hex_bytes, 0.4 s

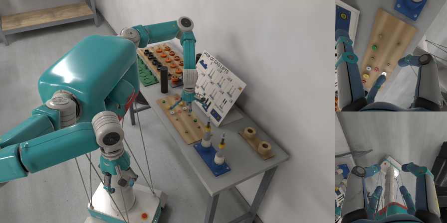R -149 683 450, 0 100 0, -92 0 39, 62, tips 0 -38 123, 38 0 123, 0 38 123, -38 0 123. L 105 970 1084, 1 100 0, 10 0 -99, 39, tips 0 27 112, 96 0 108, 0 -25 111, -96 0 109. Base. Camera 1120, -1 67 74, 100 1 0

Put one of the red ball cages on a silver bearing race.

8008047FF80080080081A800800800800800800800800800800800800759489AE28037FB68BB2280081A7FE8058007F98008058038008007F3800800800
